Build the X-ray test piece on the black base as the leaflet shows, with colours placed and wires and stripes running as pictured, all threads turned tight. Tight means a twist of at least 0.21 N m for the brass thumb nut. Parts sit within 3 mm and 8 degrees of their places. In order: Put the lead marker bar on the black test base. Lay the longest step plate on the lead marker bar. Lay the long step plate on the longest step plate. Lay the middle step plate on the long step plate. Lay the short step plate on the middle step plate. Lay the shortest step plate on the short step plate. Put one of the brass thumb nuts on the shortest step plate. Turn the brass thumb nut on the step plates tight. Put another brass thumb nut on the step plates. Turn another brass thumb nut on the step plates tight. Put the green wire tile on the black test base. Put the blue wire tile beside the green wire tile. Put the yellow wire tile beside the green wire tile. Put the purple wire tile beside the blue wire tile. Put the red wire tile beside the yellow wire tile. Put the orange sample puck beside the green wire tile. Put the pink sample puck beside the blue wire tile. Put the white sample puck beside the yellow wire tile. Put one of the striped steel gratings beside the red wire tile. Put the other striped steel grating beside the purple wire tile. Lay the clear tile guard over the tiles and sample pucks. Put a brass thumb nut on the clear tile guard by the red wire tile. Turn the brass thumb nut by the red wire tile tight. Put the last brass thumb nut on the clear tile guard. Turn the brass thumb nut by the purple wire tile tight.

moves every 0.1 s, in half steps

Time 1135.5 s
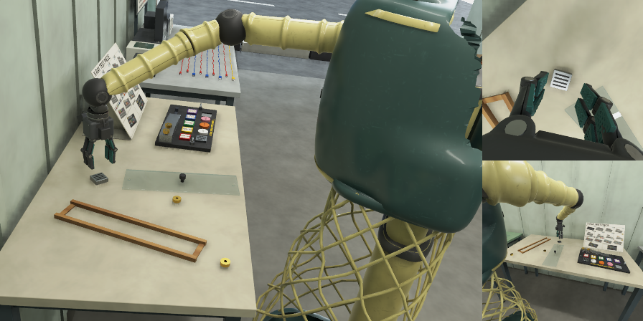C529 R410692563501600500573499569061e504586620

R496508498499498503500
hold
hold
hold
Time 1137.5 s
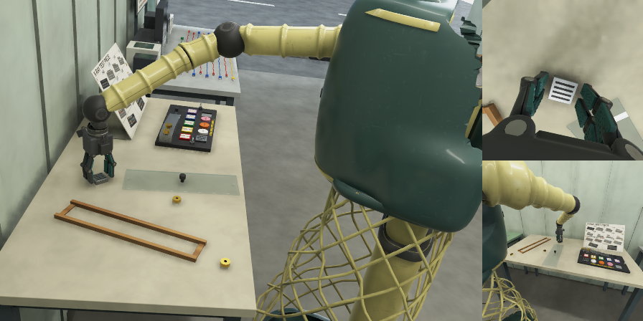C529 R409705563500600500572500569061e504595616

R502506499
hold
hold
R501500502500500500471
hold
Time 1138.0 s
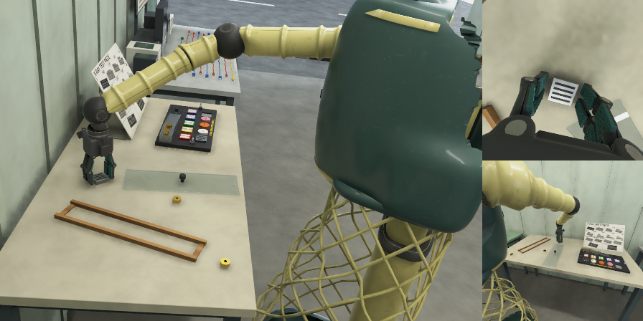C529 R409706563499600500572500569061e504595616

hold
hold
hold
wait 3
R501486497
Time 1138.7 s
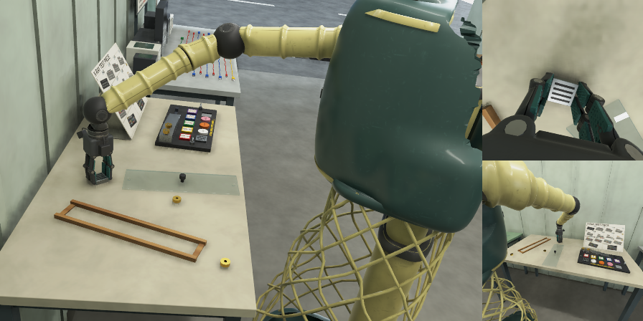C529 R409706563499600500572500569044e504595616

R500468500
R501442504500502500500
R505424511500506500500e502450530
R515420526500512500500e508444548
